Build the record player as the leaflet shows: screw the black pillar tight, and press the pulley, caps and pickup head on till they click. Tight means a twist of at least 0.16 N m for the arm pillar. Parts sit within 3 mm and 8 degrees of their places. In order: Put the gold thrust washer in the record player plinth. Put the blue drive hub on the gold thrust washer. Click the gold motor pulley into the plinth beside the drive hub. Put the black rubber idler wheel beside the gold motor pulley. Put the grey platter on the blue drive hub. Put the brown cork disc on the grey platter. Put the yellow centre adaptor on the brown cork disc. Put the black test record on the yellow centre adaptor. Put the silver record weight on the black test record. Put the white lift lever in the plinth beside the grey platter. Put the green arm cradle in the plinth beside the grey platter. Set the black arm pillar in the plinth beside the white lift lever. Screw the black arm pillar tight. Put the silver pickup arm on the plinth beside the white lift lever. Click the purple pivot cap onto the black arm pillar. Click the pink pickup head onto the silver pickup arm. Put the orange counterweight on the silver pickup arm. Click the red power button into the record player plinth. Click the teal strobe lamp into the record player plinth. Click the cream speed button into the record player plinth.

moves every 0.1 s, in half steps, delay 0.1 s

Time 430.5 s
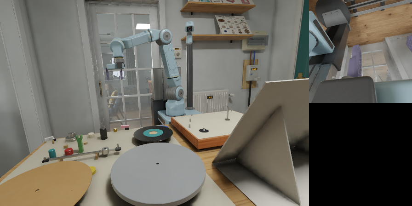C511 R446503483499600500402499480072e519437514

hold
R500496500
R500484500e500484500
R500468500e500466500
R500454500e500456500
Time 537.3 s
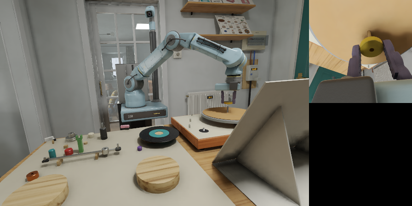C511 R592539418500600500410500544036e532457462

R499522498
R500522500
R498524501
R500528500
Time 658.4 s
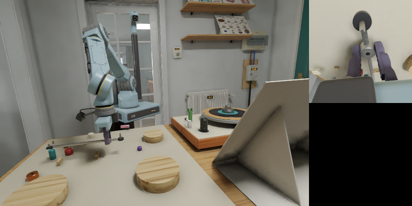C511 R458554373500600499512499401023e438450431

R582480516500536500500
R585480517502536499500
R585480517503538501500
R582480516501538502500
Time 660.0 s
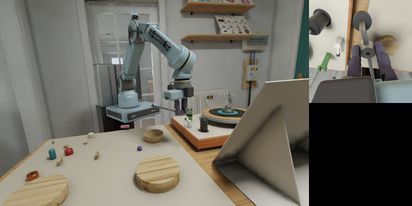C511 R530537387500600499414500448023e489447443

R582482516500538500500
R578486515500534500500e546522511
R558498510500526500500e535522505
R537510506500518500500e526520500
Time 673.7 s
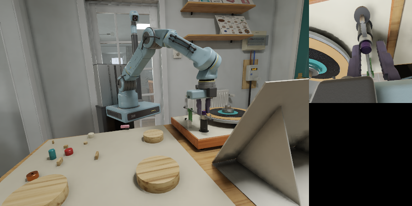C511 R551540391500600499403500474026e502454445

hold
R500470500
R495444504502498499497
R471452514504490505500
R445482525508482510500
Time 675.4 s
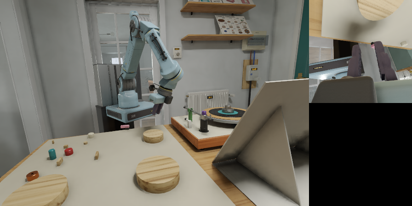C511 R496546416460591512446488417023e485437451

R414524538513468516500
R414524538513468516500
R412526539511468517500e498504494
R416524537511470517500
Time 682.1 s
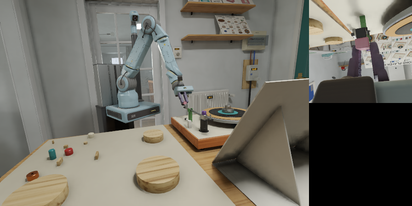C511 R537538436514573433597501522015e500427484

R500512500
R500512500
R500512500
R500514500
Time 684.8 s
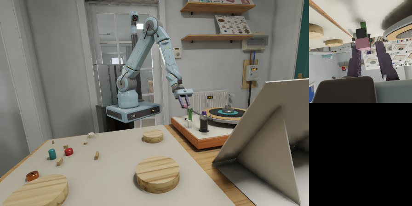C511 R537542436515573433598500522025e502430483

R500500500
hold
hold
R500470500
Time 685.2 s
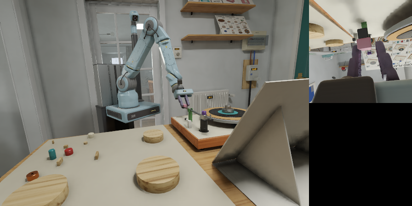C511 R537542436514573433598501522025e502430483

R500438500
R498412501
R499398498500500500510
R500390500
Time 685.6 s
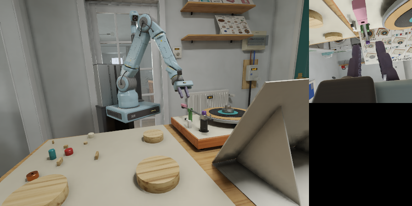C511 R536524436514573433598501522026e489420491

R498392501
R500412500
R499434498
R502466499
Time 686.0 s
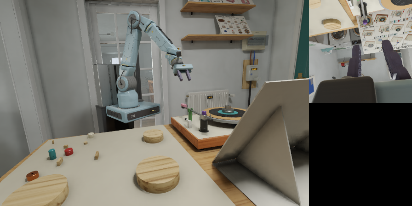C511 R536505436515573433598501522035e475414497

hold
hold
hold
hold
R498500496
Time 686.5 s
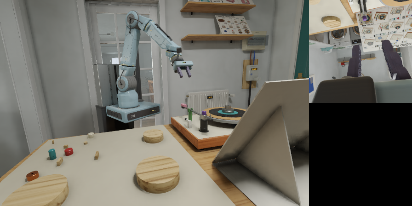C511 R536503436514573433598501522035e474414498

R498498490500504500500
R496498480500508500500
R494496470500512500500
R490494461499516498500
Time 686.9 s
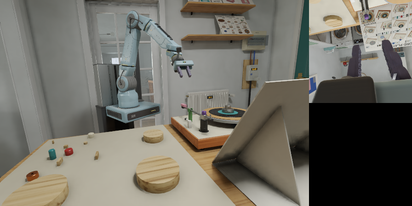C511 R535503432511573433599501517035e475415496

R486492450499522498500
R482492440499524498500
R477490434501528497500e510510466
R469490426501532497500e509512459
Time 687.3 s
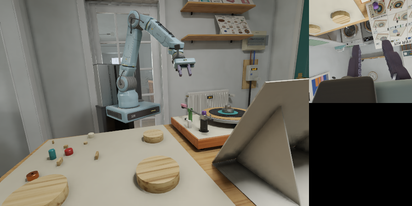C511 R531501420500573432600499499035e478416491

R462490418501534497500e511514459
R455492417501536497500e512514456
R446492412503540497500e508516451
R439494411505542496500e506520446
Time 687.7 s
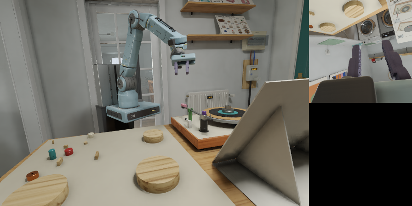C511 R522499402483574435596497471035e480419481

R431496412504544494500e502522443
R423498413504544494500e497522441
R415498414506546493500e491526437
R409500416508546492500e486528434
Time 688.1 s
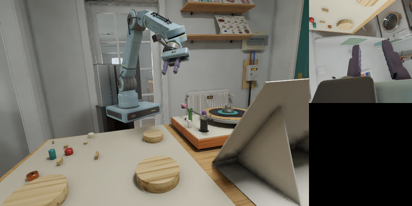C511 R505498382466578448580495440035e479425468

R402502421509546490500e481530432
R398506427510546487500e474530433
R394508433509546485500e466532434
R393508440509544485500e461534436
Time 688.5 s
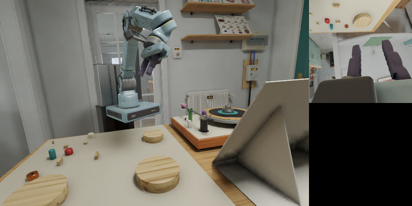C511 R483499367459585467554494416035e474431454

R391508446508544484500e454536437
R391510450508542482500
R391510456508540482500
R397510465507536480500
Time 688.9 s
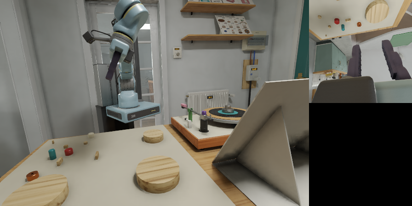C511 R462501357462591483528494404035e466437444

R396510469506534478500
R399508475504530479500
R405508479503528481500
R411508483503528481500
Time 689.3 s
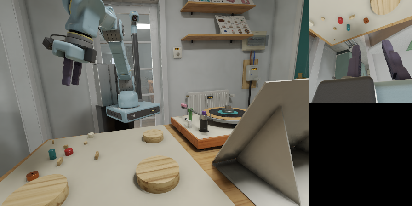C511 R438503350476597496500496400035e450447432

R417506487500524480500
R421504492499522483500
R429504495500518485500
R438504496500516485500
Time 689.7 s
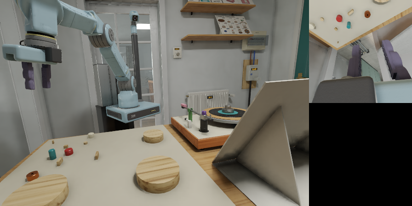C511 R421504348488599500483498401035e438453428

R445502497498514486500
R454500499497512488500
R463502500499508492500
R472502501500506494500
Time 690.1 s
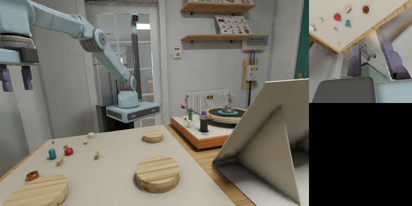C511 R410504348497600500474499403035e429458427

R483500501498504496500
R491500499499502498500
hold
R498502501
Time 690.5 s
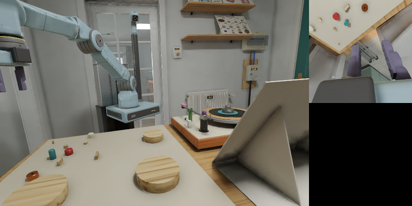C511 R408504347500600499472499404035e427459426

hold
hold
R501526497
R502554499
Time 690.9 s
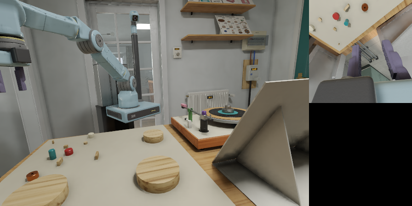C511 R408506348499600499472499404035e427459427

R502580499
R500594500
R500602500
R500600500
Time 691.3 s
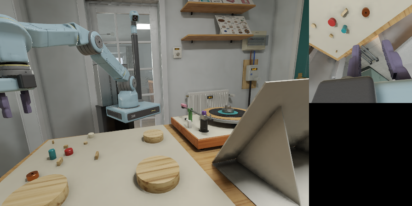C511 R408523347499600500472499404035e427460426

R500600500
R500600500
R500602500
R500596500
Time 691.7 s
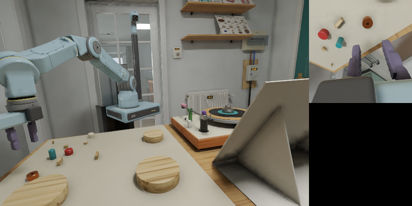C511 R408545347500600499472499404035e425467422

R500578500
R500556500
R500530500
R500508500
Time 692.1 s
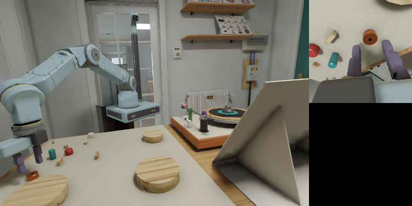C511 R408561347500600499472499404035e424476419

hold
R500500500
R500502500
R499510498
R497520499
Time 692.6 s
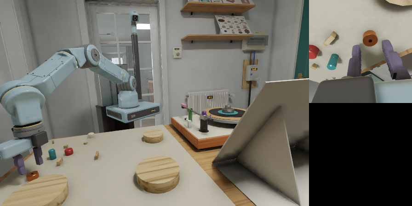C511 R408561347499600499472499404035e424476419

R497528499
R499526498
R498520496
R498516496
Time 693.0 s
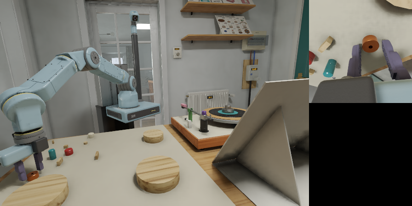C511 R407567347499600499472499404035e423480417

R499508498
hold
R500500500500502500465
hold
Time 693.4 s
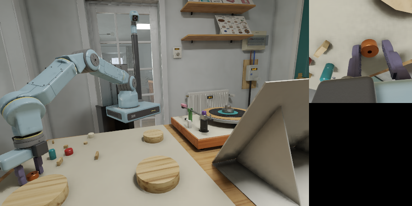C511 R407568346499600499472499404035e423481417

hold
hold
hold
hold
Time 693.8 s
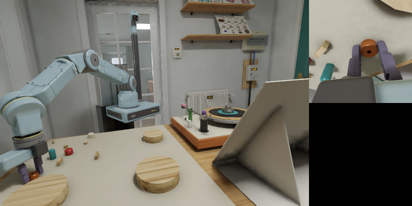C511 R407568346499600499472499404027e423481417

R500474500
R505448502
R532440509
R563454515
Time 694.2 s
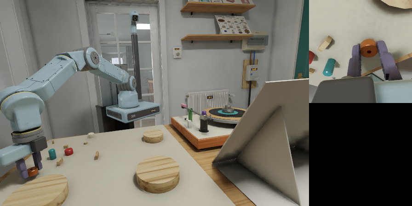C511 R408561347499600499471499404027e425474419

R588466520
R597474525
R600478526
R601480523
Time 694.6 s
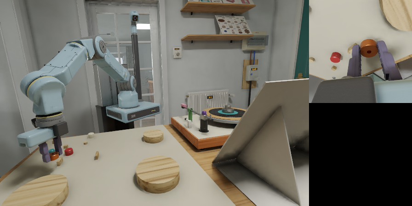C511 R427554351499600499472499404027e436463422

R601480525500502500500
R601480525
R601480525
R603480524
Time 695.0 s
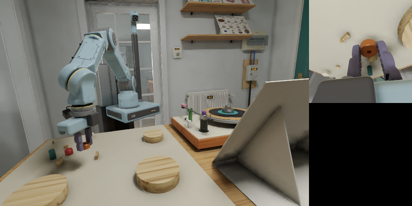C511 R447551356499600499471499404027e446457425

R601480525
R601478525
R601480525500502500500
R603480524
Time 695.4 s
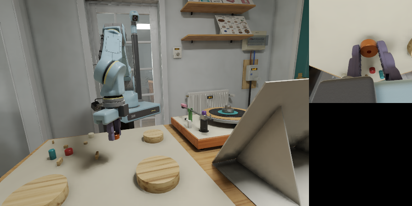C511 R472546362500600499470499404027e461451430

R601480525
R601480525
R604480526
R601480525
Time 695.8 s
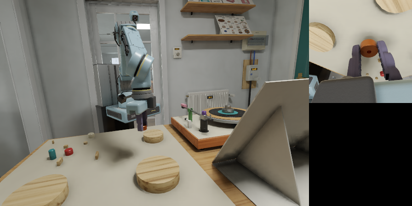C511 R494541368500600499470499405027e473449434

R604480526502502499500
R601480525
R601482525
R604480526
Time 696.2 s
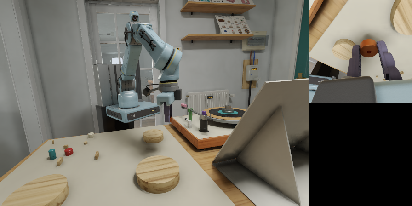C511 R517537373500600500469500405027e485450438

R604482526
R603482524
R600482526499502498500
R595484526
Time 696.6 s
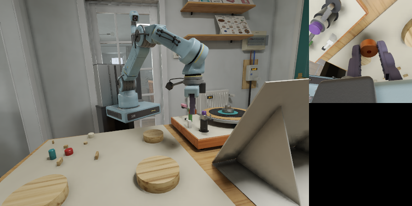C511 R536534378500600499469500405027e494453440

R568498517
R538512508
R513512501500500500500
R503504501
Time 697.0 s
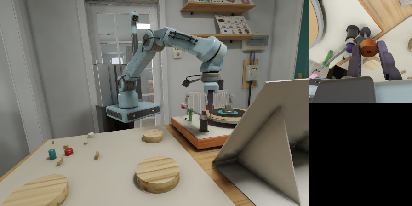C511 R552533382501600499468500405027e503459442

hold
hold
hold
R500504500
R498510501
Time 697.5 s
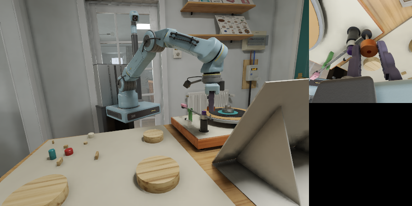C511 R552533382501600499468499405027e503459442

R498512501
R498510501
R500510500
R500510500
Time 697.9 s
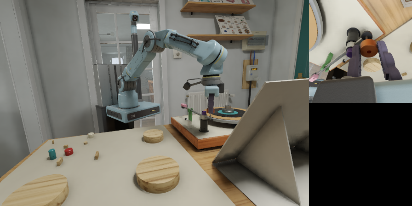C511 R552536382501600499468499405027e503460442

R500512500
R500510500
R500510500
R500510500
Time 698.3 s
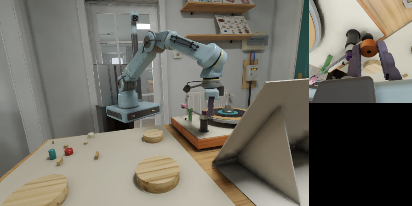C511 R552538382501600499468499405027e503460441

R500512500
R500512500
R500510500
R500508500
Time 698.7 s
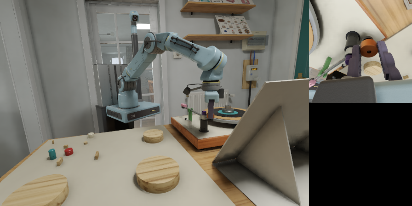C511 R552541382501600499468499405027e503462441

hold
hold
hold
R500500500500500500510
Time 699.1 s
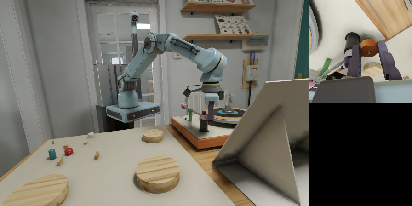C511 R552542382501600499468499405027e503462441

R500500500500500500509
hold
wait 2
R501498502
R502498504
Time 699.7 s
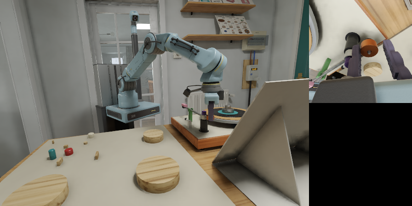C511 R552542382501600499468499405036e503462441

hold
hold
R500466500
R494438500
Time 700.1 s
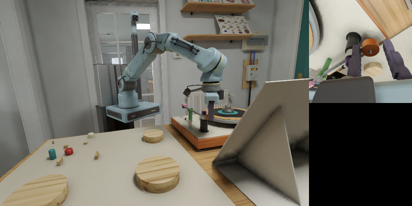C511 R552542383501600499468499405036e503461441

R465446499
R432478498
R405504496
R393516497
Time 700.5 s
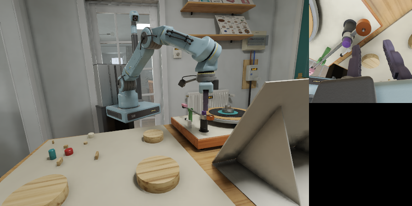C511 R545532382501600499468499405036e498454443

R391522498500498500500e448466500
R388524497
R391524498
R388524497
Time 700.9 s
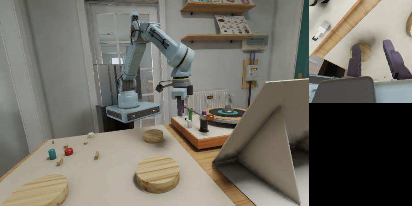C511 R518537382501600499469499405036e483444443

R388524497
R393524497501498502500
R390524496
R387524495
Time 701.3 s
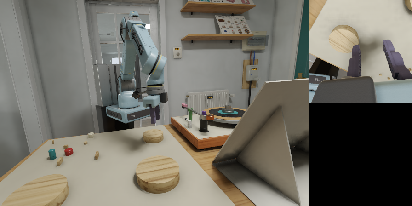C511 R494543381500600499470499405036e470442440

R388524497
R388524497500498500500
R391524498
R391524498
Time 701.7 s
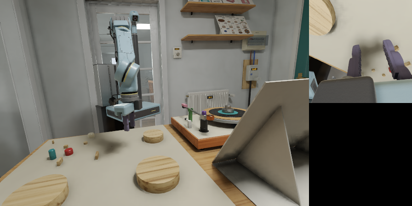C511 R470548380500600499471499404036e457442438

R391524498
R391524498
R388524497500498500500
R390524496
